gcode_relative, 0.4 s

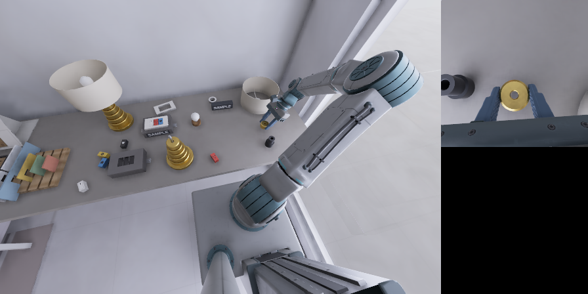R 443 -208 45, -8 51 -86, 99 17 0, 42. Base. Head -12 59. Camera -10 135 656, 51 -11 -85, -21 -98 0

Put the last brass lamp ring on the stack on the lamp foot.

G91 G1 X-13.2 Y71.9 Z50.0 A-0.1 B0.3 C4.3 S32.1
